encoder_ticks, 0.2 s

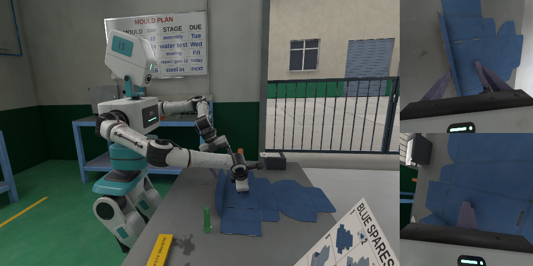R joints 75 28 -91 55 -61 55 -171, 619 -92 17, 13 61 -78, 12 -79 -60, 0. L joints 96 0 -102 81 -105 74 -4, 527 -78 104, 40 -4 -92, 92 2 40, 97. Torso joints 316. Base. Camera 610 -1092 544, -19 95 -23, 98 19 -4
2904,2368,1018,2678,1358,2677,99,0,3146,2045,889,2974,852,2890,2007,97,316,0,0,2048

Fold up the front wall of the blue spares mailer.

2898,2357,1009,2659,1350,2683,96,0,3120,2078,876,2945,819,2826,1961,65,314,0,0,2048
